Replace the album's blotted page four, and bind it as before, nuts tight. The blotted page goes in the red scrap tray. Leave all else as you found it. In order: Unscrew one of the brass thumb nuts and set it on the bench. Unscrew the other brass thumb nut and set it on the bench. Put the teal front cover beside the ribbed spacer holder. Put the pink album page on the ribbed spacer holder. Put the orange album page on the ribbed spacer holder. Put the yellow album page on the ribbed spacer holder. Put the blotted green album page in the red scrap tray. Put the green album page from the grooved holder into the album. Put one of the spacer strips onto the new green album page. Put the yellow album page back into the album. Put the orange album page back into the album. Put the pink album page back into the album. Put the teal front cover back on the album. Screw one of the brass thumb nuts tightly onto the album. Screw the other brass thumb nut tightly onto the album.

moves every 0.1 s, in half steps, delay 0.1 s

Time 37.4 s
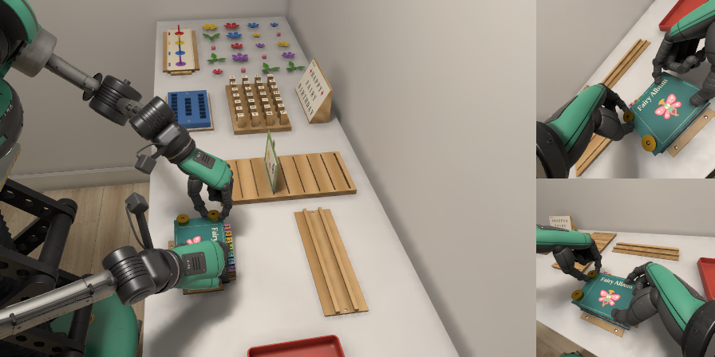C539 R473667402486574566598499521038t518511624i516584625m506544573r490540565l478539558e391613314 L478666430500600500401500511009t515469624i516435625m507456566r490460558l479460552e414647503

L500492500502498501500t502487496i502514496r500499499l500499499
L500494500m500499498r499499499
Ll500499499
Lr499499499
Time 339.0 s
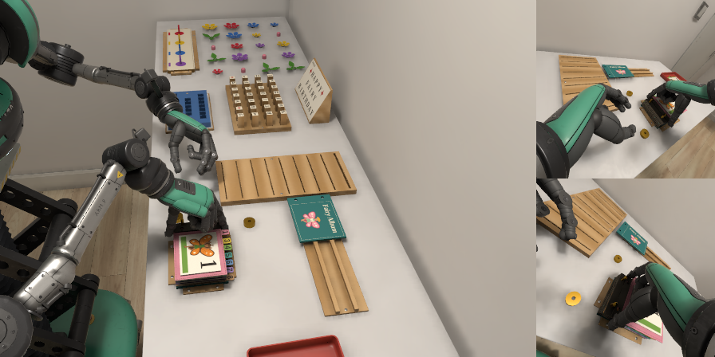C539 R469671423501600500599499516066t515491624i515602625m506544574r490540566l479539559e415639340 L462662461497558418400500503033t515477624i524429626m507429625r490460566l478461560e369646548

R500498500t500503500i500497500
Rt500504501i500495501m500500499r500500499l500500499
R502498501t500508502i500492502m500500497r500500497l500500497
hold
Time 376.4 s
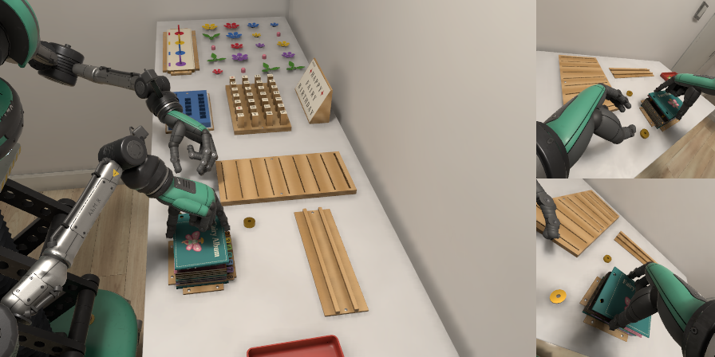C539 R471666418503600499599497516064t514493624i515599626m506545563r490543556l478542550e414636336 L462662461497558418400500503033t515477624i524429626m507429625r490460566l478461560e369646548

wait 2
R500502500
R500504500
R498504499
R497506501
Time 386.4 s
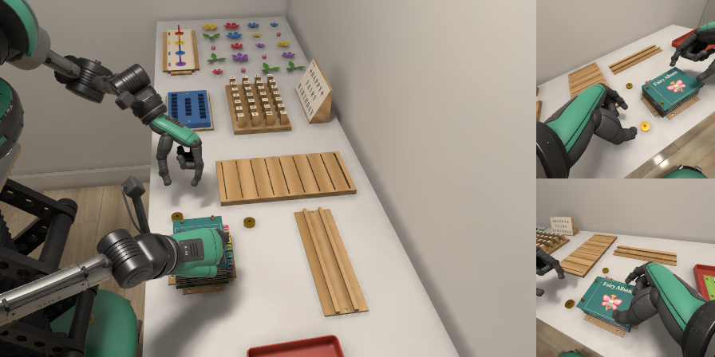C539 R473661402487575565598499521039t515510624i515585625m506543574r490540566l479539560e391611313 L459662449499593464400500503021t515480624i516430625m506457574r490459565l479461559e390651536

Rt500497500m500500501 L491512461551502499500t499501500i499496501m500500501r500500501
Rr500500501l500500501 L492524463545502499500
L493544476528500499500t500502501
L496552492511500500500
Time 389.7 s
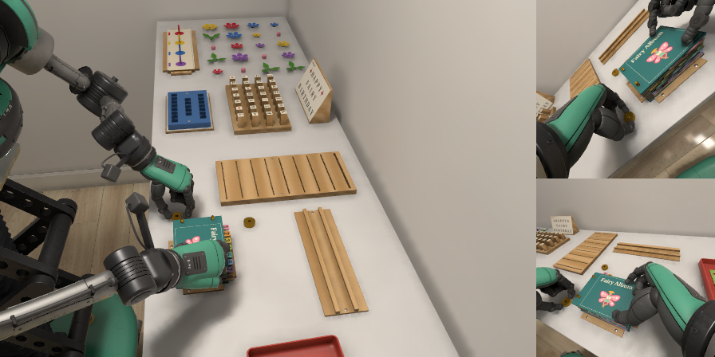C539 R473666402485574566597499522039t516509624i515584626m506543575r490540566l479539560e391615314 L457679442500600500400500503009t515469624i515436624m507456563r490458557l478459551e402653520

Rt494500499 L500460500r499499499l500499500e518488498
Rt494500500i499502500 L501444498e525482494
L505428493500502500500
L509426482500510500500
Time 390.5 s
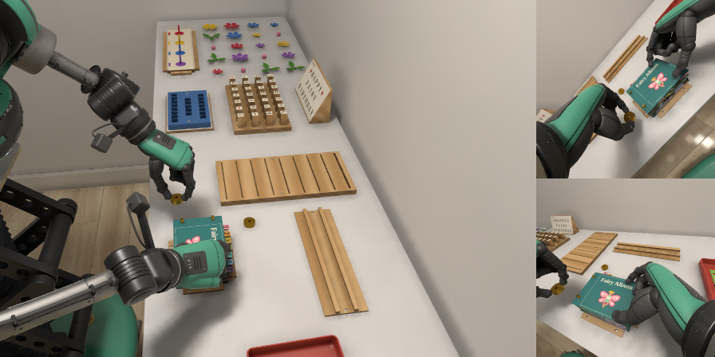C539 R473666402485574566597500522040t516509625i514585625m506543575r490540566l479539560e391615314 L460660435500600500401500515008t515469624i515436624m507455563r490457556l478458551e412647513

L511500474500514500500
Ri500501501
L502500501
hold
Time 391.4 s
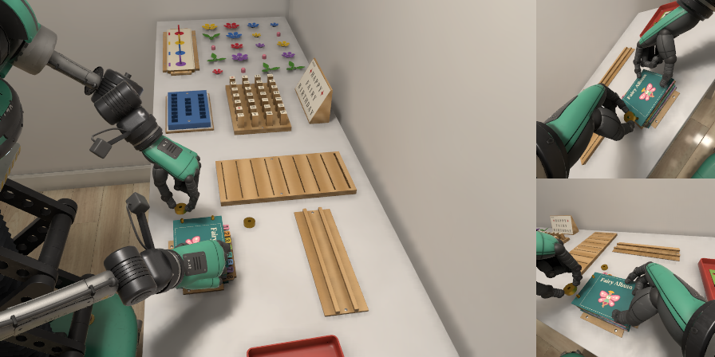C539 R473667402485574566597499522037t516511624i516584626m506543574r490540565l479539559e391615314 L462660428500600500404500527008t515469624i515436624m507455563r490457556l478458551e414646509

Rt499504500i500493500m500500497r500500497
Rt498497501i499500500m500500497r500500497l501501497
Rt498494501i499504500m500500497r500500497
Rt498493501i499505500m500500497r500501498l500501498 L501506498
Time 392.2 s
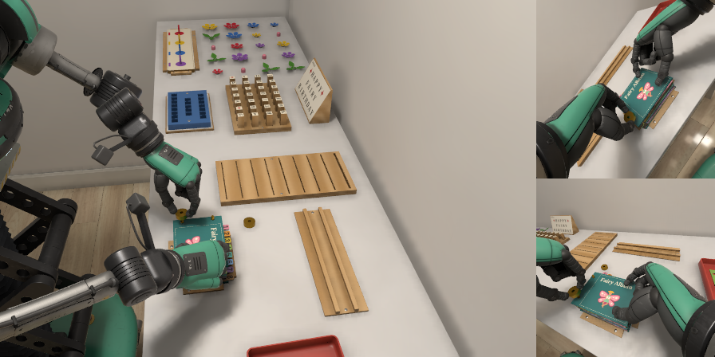C539 R473667402485574566597499522032t518514625i516579625m506543569r490541561l479540555e391615314 L463664427500600500404500527008t515469624i515436624m507455563r490457556l478458551e413647509

Rl500499502
Rt497497500m500500502r500500502
hold
Rm500500501l500500501 Lt500489497i502512497
Rm500500501
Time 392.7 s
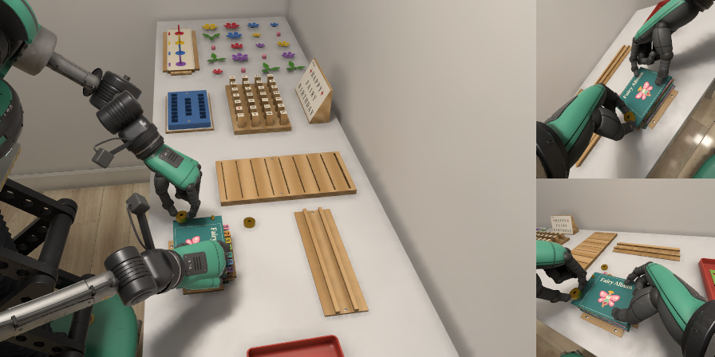C539 R473667402485574566597499522034t518513625i516581625m506544572r490541564l479539558e391615314 L463664427500600500404500527008t515469624i515436624m507455563r490457556l478458551e413647509

Rr500500501
Ri499503500 L499502502
L499504502
L500504500
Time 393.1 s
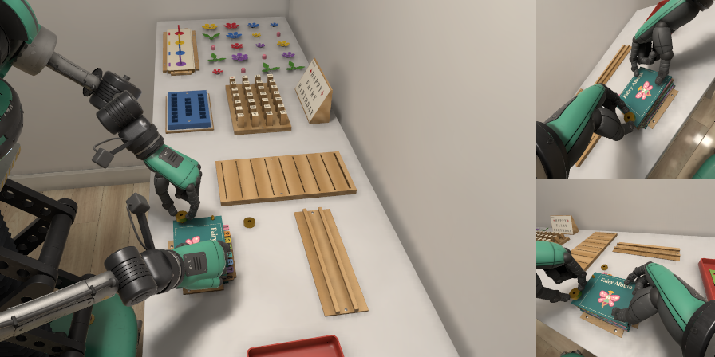C539 R473667402485574566597499522034t518513625i516581625m506544572r490541565l478539558e391615314 L462664428500600500404500527008t515469624i516437625m507455563r490457556l478458551e413647510

L501504498
L503504499
L502502501
L499502502t501486496i501512496
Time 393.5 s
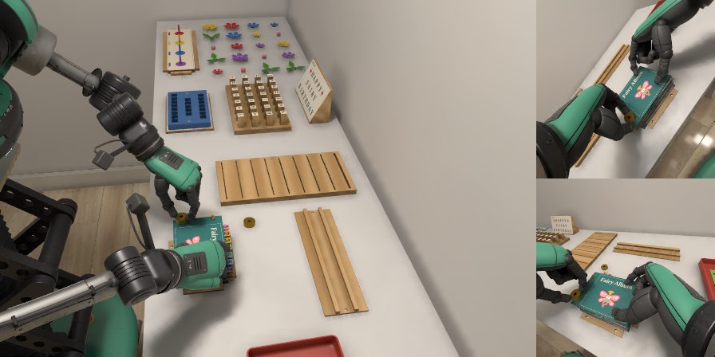C539 R473667402485574566597499522034t518513625i516581625m506544572r490541565l478539558e391615314 L463665428500600500404500527008t515469624i516437625m507455563r490457556l478458551e413647510

L499504502
L500504500
L500504500
hold
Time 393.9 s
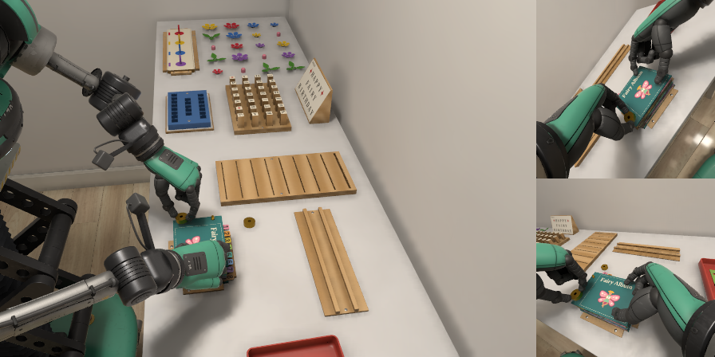C539 R473667402485574566597499522034t518513625i516581625m506544572r490541565l478539558e391615314 L462665428500600500404500527008t514469624i515437625m507455563r490457556l478458551e413647510

L500506500500508500500
L500506500500522500500
L502506501500532500500t502490498i501509498e500490530
L502506501500536500500t502495499i501505499m500500502r500500501l501501501
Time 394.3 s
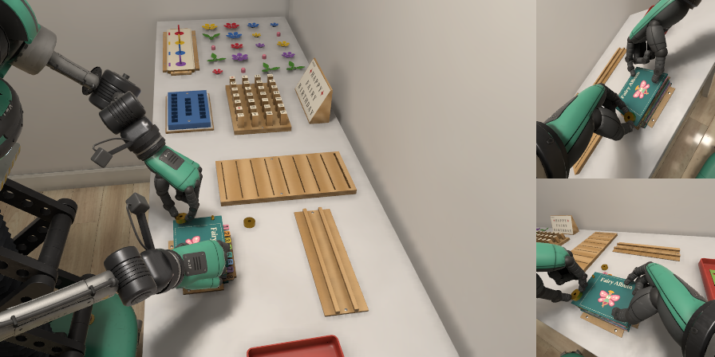C539 R473667402485574566597499522034t518513625i516581625m506544572r490541565l478539558e391615314 L462665428500600500408500539007t514469624i515438624m507455563r490457556l478458551e413646513

L502506501500532500500m500500503r500501502l501501502
hold
L500506500t500493498i501505499m500500503r500501503l500501502
hold
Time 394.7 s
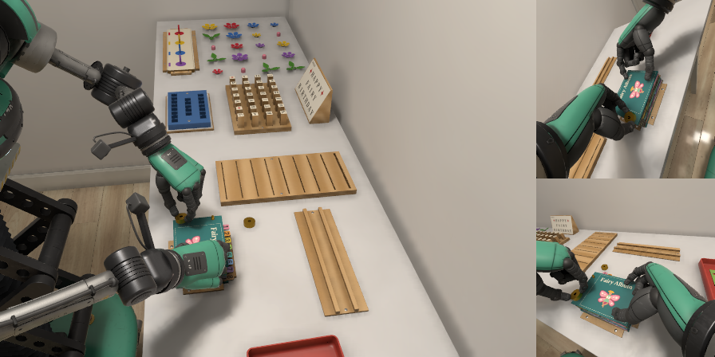C539 R473667402485574566597499522034t518513625i516581625m506544572r490541565l478539558e391615314 L463665428501600500414501552008t515470624i516437625m507456566r490459559l478459553e413645516

hold
L500504500t500497499i500503499
L500502500t501500500i500501500m500500499r500500499l500500499
Lt500501500i500499500
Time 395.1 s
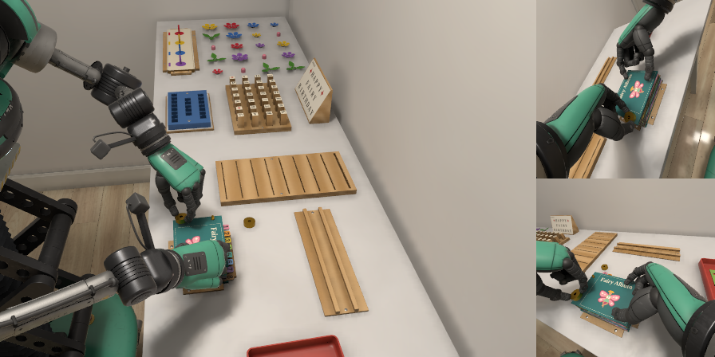C539 R473667402485574566597499522034t518513625i516581625m506544572r490541565l478539558e391615314 L462665428500600500414500552009t515470624i516436625m507456567r490459560l478460554e413645516

Lt500502500i500499500
Lt500503500i500498500
Lt500503500i500497500
Lt500509500i500491500m500500502r500500502l501500502
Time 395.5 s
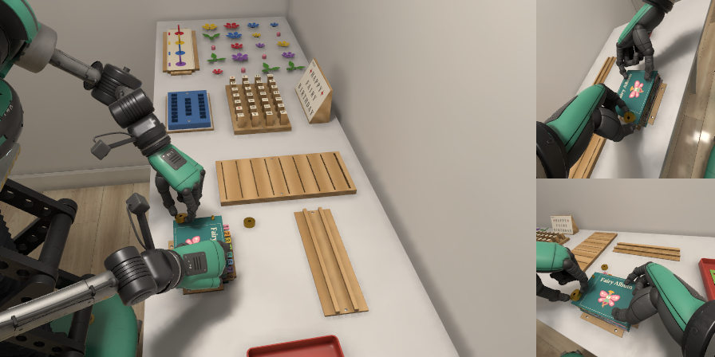C539 R473667402485574566597499522034t518513625i516581625m506544572r490541565l478539558e391615314 L462666428500600500414500552012t515472624i516435625m507456566r490459559l478460553e413645516

Lm500501505r500501504l500500503
Lm499500506r500501504
Li499498500m499500505r500500504l500500503
Lm500500504r500500502
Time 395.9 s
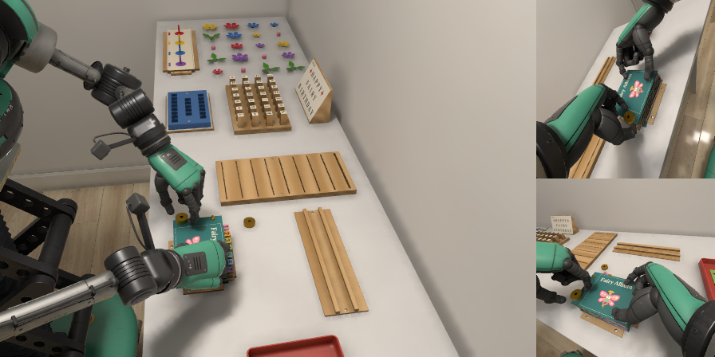C539 R473667402485574566597499522034t518513625i516581625m506544572r490541565l478539558e391615314 L462666428500600500414500552024t515480624i515426625m506456572r490460563l478460556e413645516

Lr500500502
Lr500500502l501500501
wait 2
L508502496499490497500l500501501
L514504496496480494500
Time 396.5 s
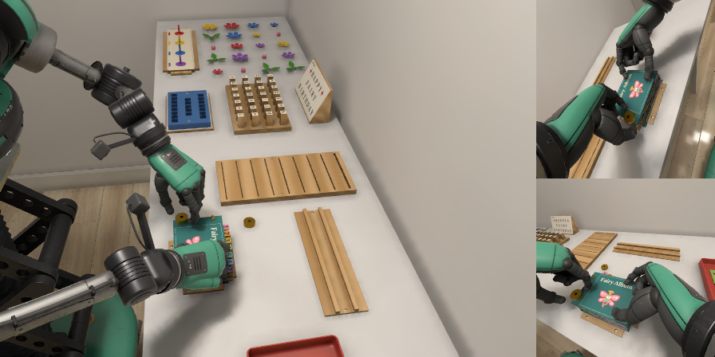C539 R473667402485574566597499522034t518513625i516581625m506544572r490541565l478539558e391615314 L463666428501600500414501551025t515481624i515426625m507457574r490460566l479460558e413645515

L525504502497484497500
L536502506
L539502499l501500501
L536502489t500496500
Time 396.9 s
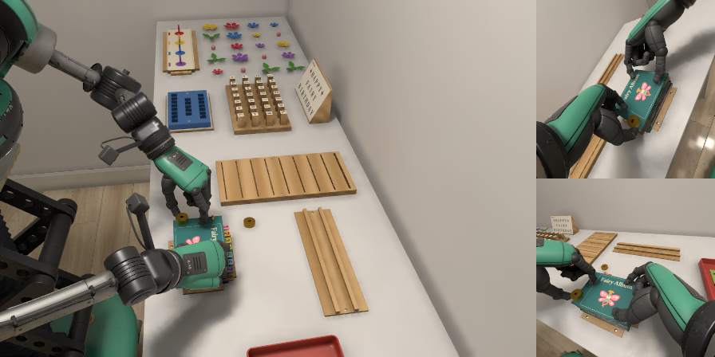C539 R473667402485574566597499522035t518513625i516581625m506544572r490541565l478539558e391615314 L467666428502600498410503543028t515484624i515426625m507457574r490460566l478461559e413646514

L526500473t501493500
L515500463t503491500
L491498465t506491500
L471500475t508495500
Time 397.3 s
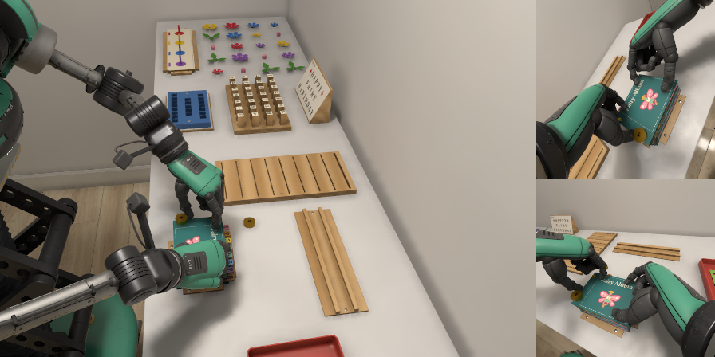C539 R474667402485574566597499522035t517512625i516581625m506544572r490541565l478539558e391615314 L473666423503600499410503543023t510479624i515426625m507457574r490460566l479461560e416644508

L460502492t508500501
L462502510t506506501
L475502527t503509501
L489502536t498512501
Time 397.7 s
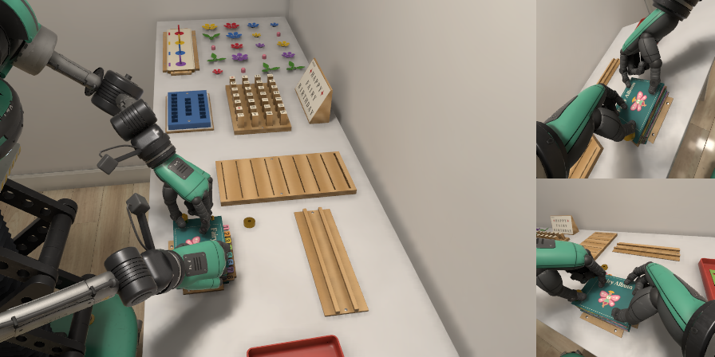C539 R473667402485574566597499522035t518512625i516582625m506544572r490541565l478539558e391615314 L467666422503600498410504543014t520470623i515426625m507457574r490460566l479461560e414646509

L509502533t495511501e494494530
L527502525t493508501e502488518
L536502506t492504500e508490501
L535502491t492498500
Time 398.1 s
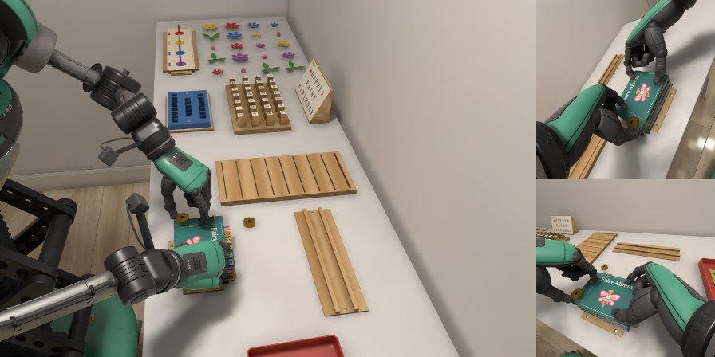C539 R473667402486574566597499522036t518512625i516582625m506544572r490541565l478539558e391615314 L468666428503600498410503543032t519488625i515426625m507457574r490460566l479461560e413645514

L526500475t494493500
L515500465t499489500
L493500466t504487500
L473500474t509488500
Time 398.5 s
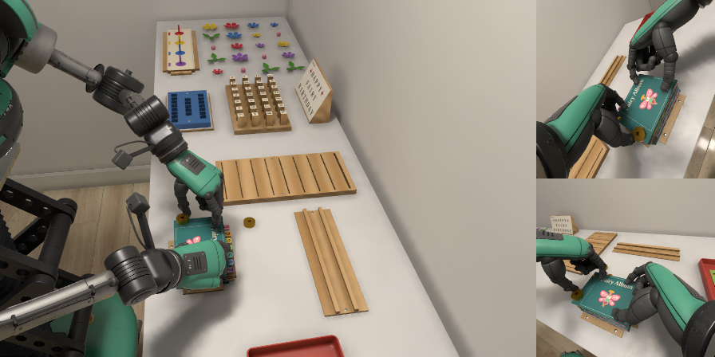C539 R473667402485574566597499522036t517512625i516582625m506544572r490541565l478539558e391615315 L473666424503600499410503543030t505486624i515426625m507457574r490460566l479461560e416644509

L460500488t513493500
L459498502
L468498518t514511503
L482502534t509518504
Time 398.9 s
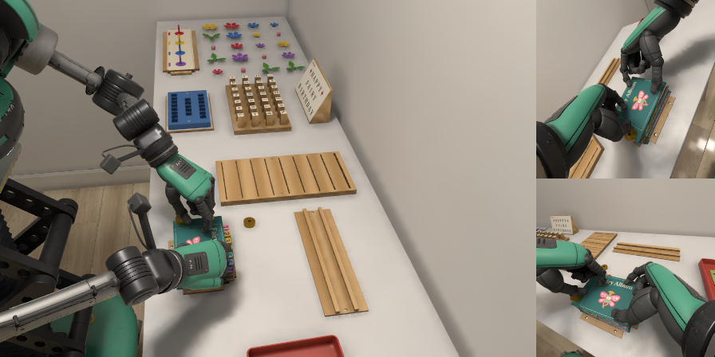C539 R474667402485574566597499522036t518511625i516582625m506544572r490541565l478539558e391615314 L467666422504600498410504544007t515463620i515426625m507457574r490460566l479461560e414646511

L503508535t504522505
L522510527t498527505
L533512514t491528504
L536512500t484523503
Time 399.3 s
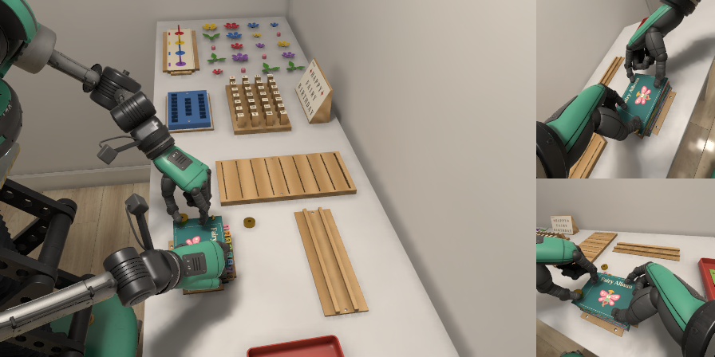C539 R473667402486574566597499522037t518512625i516583625m506544572r490541565l478539558e391615314 L468665426503600497410504543021t534477623i515426625m507457574r490460566l479461560e414645513

L531512485503500499500t481514501
L517514476t480505501
L495512477t481495500
L477512486t484488500e499504497
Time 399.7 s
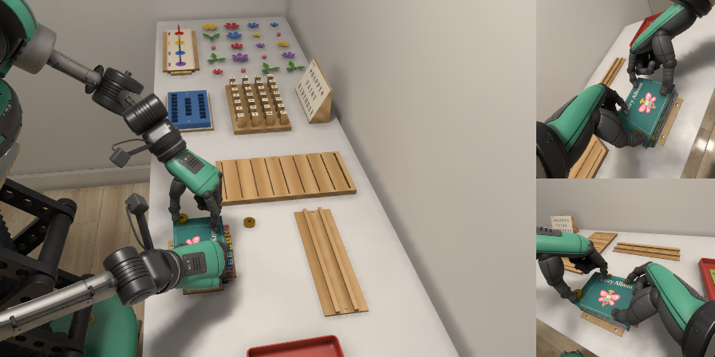C539 R473667402485574566597499522037t518512625i516583625m506544572r490541565l478539558e391615315 L472665422502600498410503543045t522501624i515426625m507457574r490460566l479461560e416644507

L470514500t487484500
L471512515t492484500
L479512529t495487500
L493512538t496491499
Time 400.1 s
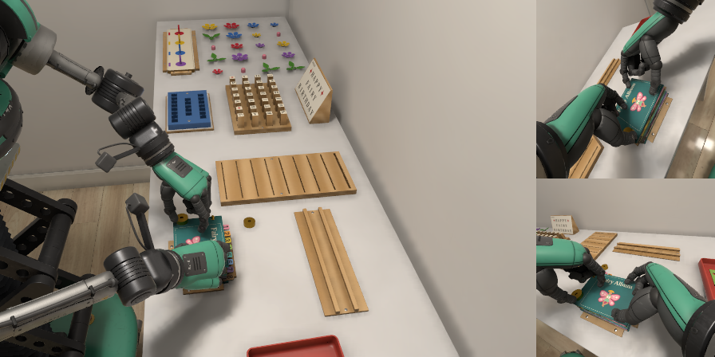C539 R473667402485574566597499522037t518511625i516583625m506544572r490541565l478539558e391615314 L466665422503600498410503543029t512485624i515426625m507457574r490460566l479461560e415645509

L513512536t496495499
L531510526t497496499
L537504504
L534502489t503498500
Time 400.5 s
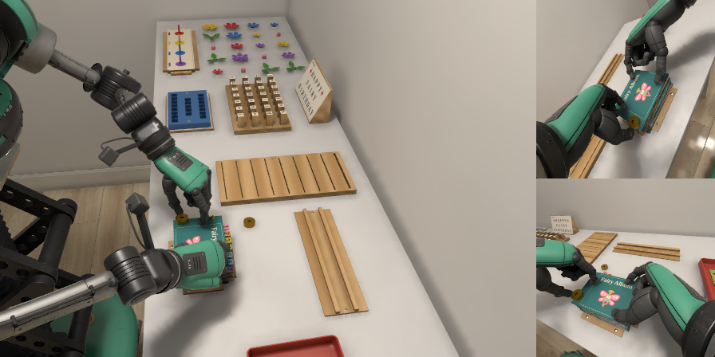C539 R473667402485574566597499522037t518511625i516582625m506544572r490541565l478539558e391615314 L469666428503600498410503543022t509478624i515426625m507457574r490460566l479461560e414645514

L524500475t505502501
L511498468t505503501
L490498469t505503501
L471500479t505503500
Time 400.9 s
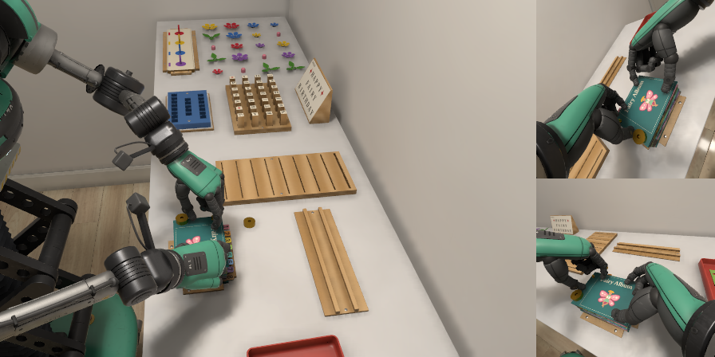C539 R473667402485574566597499522037t518511625i516582625m506544572r490541565l478539558e391615314 L473666423503600498410503543022t512478624i515426625m507457574r490460566l479461560e416644508

L462502495t505505500
L464502511t505508501
L475502527t502512502
L489502536t498511501
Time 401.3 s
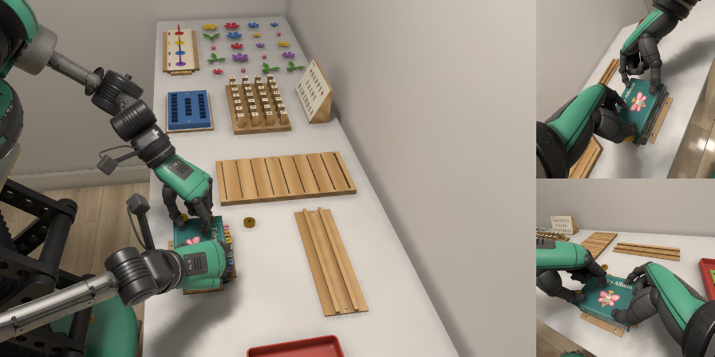C539 R473667402485574566597499522037t518511625i516583625m506544572r490541565l478539558e391615314 L466666422504600498410504543020t520476624i515426625m507457574r490460566l479461560e414646510

L509504535t495509501
L527502525t494505500e502490518
L534500506t495501500e510486501
L533500491t497497500e514490486
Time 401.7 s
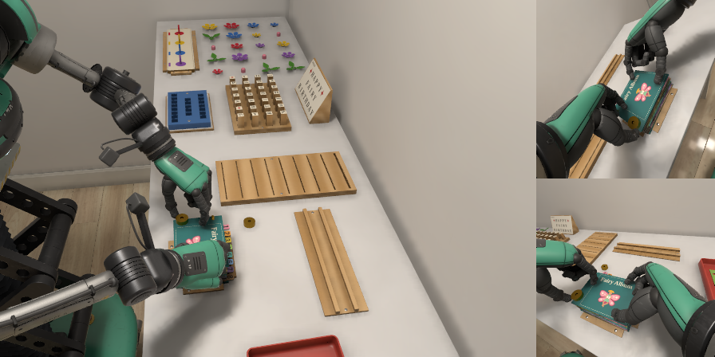C539 R473667402485574566597499522037t518511625i516583625m506544572r490541565l478539558e391615314 L469667428503600498410504543032t516488625i515426625m507457574r490460566l479461560e413645514

L524500475t498494500e516494474
L513500464t501491500
L491500465t505489500
L471500475t509490500
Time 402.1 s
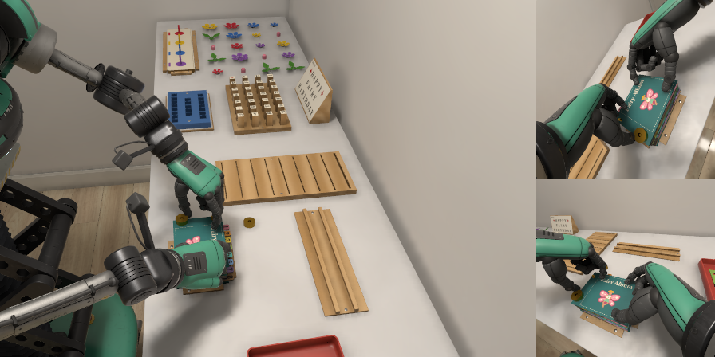C539 R473667402485574566597499522037t517511625i516582625m506544572r490541565l478539558e391615314 L473666424503600499410503543029t505485624i515426625m507457574r490460566l479461560e416644509

L459500490t513495500
L456500504t514503501
L470502523t509510502
L484506534t505515503
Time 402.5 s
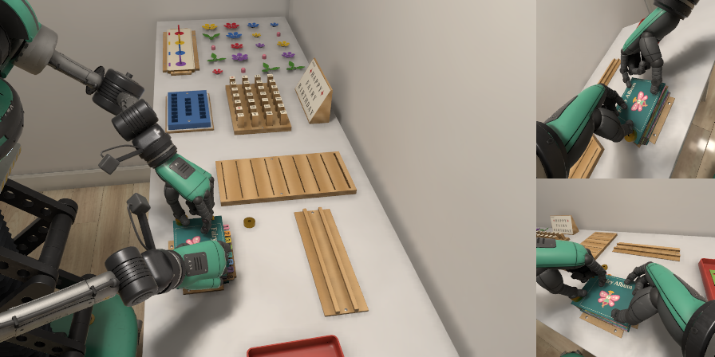C539 R474667402485574566597499522037t518511625i516582625m506544572r490541565l478539558e391615314 L467666422504600498410504544011t516467621i515426625m507457574r490460566l479461560e415645510

L494506528t499517503
L499506515t495516502
Lt494511501
Lt494502500
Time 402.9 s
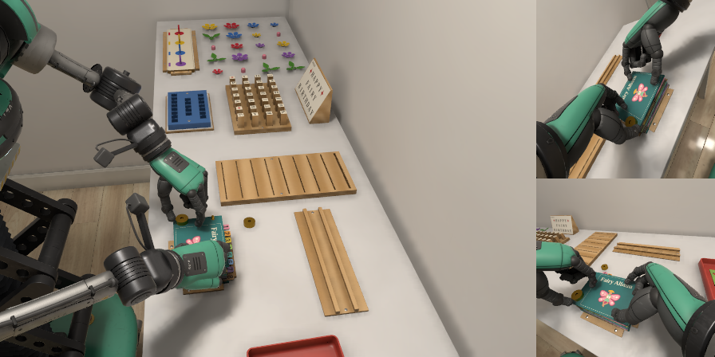C539 R473667402485574566597499522037t518511625i516583625m506544572r490541565l478539558e391615314 L465667426503600498410504543029t521485625i515426625m507457574r490460566l479461560e412646514

Lt495496500
Lt496494500
hold
hold
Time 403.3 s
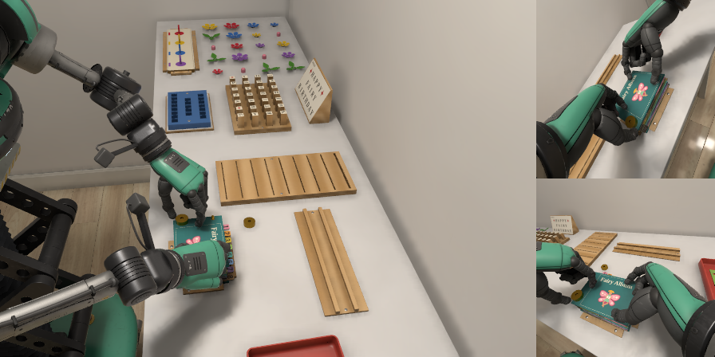C539 R473667402485574566597499522037t518511625i516583625m506544572r490541565l478539558e391615314 L465667426503600498410504543026t515483625i515426625m507457574r490460566l479461560e413646514

hold
L514500507t500499500
L528500512t500498499
L535500504
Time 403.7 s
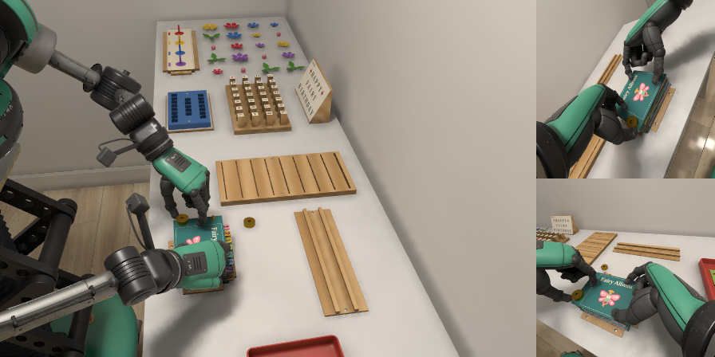C539 R473667402486574566597499522037t518511625i516583625m506544572r490541565l478539558e391615314 L467666428503600498410504543029t516485625i515426625m507457574r490460566l479461560e413646514

L535500491t499494499
L526500473t500492499
L517500464t503490499
L506500472t506490500
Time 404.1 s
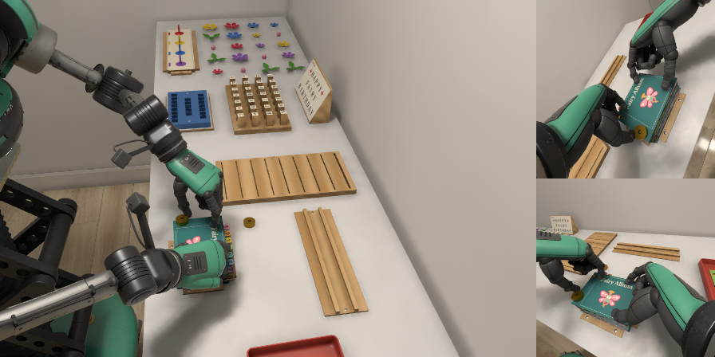C539 R474667402486574566597499522037t517511625i516583625m506544572r490541565l478539558e391615314 L473667424503600499410503543026t509482623i515426625m507457574r490460566l479461560e416644510

Lt508493500
L499500496t505498500
Lt500503501
L498500499t499504501
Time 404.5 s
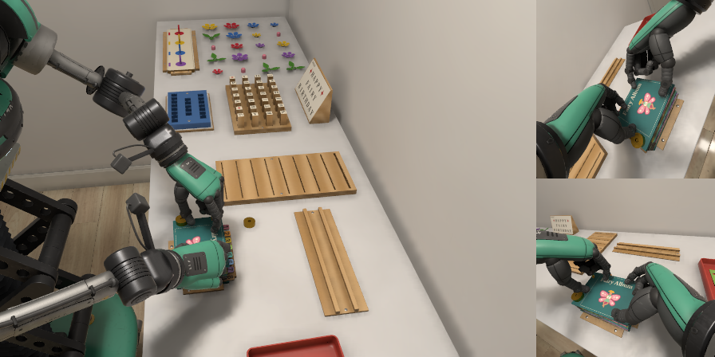C539 R473667402486574566597499522037t518511625i516583625m506544572r490541565l478539558e391615314 L473666422503600498410504543021t516477624i515426625m507457574r490460566l479461560e416644508

L486500493t499504501
L471500487
L463502496t501506500
L464502511t501510501
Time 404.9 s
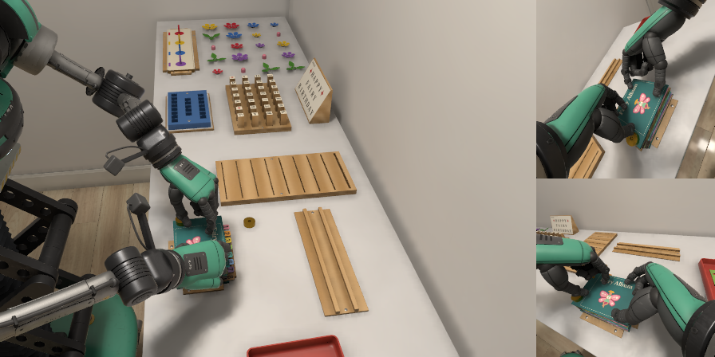C539 R474667402485574566597499522037t518511625i516583625m506544572r490541565l478539558e391615314 L469666421503600498410504543016t515472624i515426625m507457574r490460566l479461560e415645508

L473500529t500514502e489502530
L481500536t498521503e490498535
L490504528t495526503
L496510518t492530503
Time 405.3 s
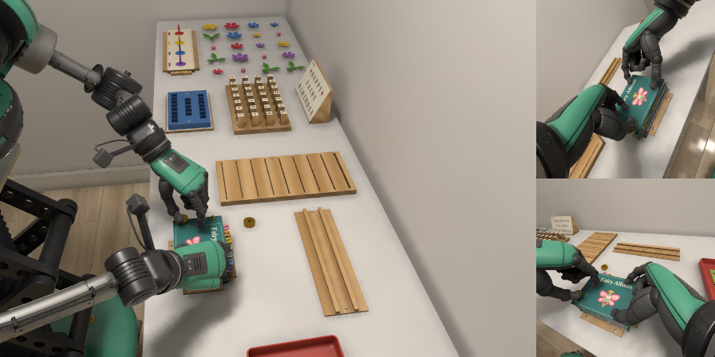C539 R473667402486574566597499522037t518511625i516583625m506544572r490541565l478539558e391615314 L465665425504600498410505543011t520468622i515426625m507457574r490460566l479461560e414646512

Lt493526502
hold
Lt500495500
Lt501487500
